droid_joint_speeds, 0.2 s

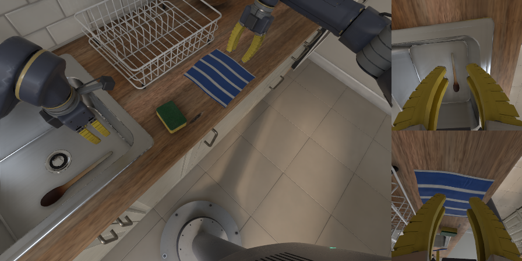R joints 82 17 -84 56 -116 109 -130, 706 -94 972, -21 22 -95, -73 -68 0, 47. L joints 67 74 -72 130 -131 105 -29, 419 378 990, 5 -6 -100, -77 -63 0, 40. Camera 176 185 1495, 40 -15 -91, -11 -99 11

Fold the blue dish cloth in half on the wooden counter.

[-0.02, -0.05, 0.00, -0.13, 0.01, -0.01, -0.01, 0.58, 0.07, -0.56, 0.02, -0.08, -0.19, 0.14, 0.37, 0.64]
